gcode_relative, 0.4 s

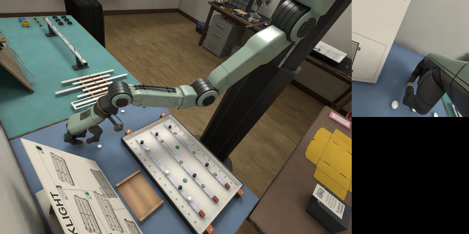R 739 -325 822, 3 -2 -100, 85 -52 4, 4, tips 22 38 128, 24 70 131, 8 52 84, -13 49 75. Base. Camera 917 105 1469, -63 -32 -70, -63 74 23

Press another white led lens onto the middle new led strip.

G91 G1 X-39.7 Y76.3 Z15.1 A-0.2 B0.1 C4.6 S1.4
M100 (middle) 0.0 0.0 1.1
